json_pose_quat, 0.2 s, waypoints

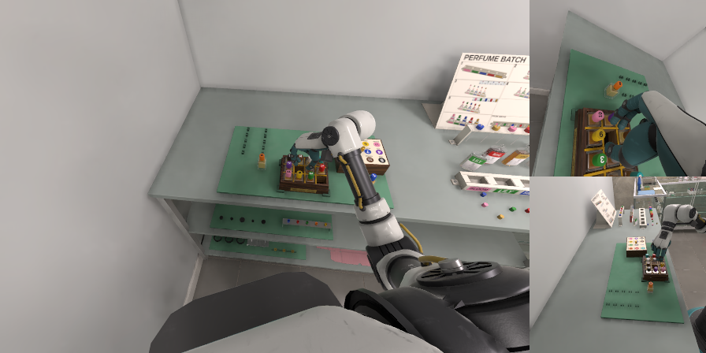R 472 -272 124, 0 0 -100, 79 62 0, 27, tips 15 26 125, 23 68 126, 6 68 125, -10 40 66, -22 39 59. Base. Camera 63 -26 673, 58 -16 -80, -28 -96 0
{"arm": {"position": [0.472, -0.272, 0.124], "rotation": [0.001, -0.437, -0.899, -0.001], "gripper": 0.027, "thumb": [0.015, 0.026, 0.125], "index": [0.023, 0.068, 0.126], "middle": [0.006, 0.068, 0.125], "ring": [-0.010, 0.040, 0.066], "little": [-0.022, 0.039, 0.059]}, "base": [0.000, 0.000, 0.000]}

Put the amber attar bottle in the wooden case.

{"arm": {"position": [0.512, -0.234, 0.120], "rotation": [0.000, -0.476, -0.879, 0.004], "little": [-0.021, 0.039, 0.059]}}
